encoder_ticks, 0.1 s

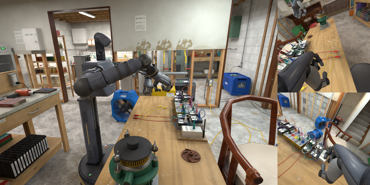R joints 97 74 -77 101 97 -69 24, 540 -330 273, -4 27 -96, 99 17 0, 7, tips 17 31 106, 18 63 108, 7 43 74, -10 40 66, -22 39 60. L joints 84 45 -86 121 97 -54 9, 386 29 137, -26 -9 -96, -36 93 1, 11, tips 18 -29 106, 18 -65 108, 6 -44 75, -10 -40 66, -21 -39 60. Torso joints 637. Base. Camera 549 -1171 532, -16 94 -30, 99 16 -3
3148,2885,1172,3195,3146,1267,2320,7,17,31,106,18,63,108,7,43,74,-10,40,66,-22,39,60,3004,2561,1067,3424,3148,1436,2148,11,18,-29,106,18,-65,108,6,-44,75,-10,-40,66,-21,-39,60,637,0,0,2048

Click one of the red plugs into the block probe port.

3148,2885,1172,3195,3147,1267,2319,8,18,31,106,18,63,108,7,43,74,-10,40,65,-21,39,60,2959,2442,1020,3385,3110,1471,2093,11,18,-28,106,18,-65,108,6,-44,76,-10,-40,66,-21,-39,60,637,0,0,2048
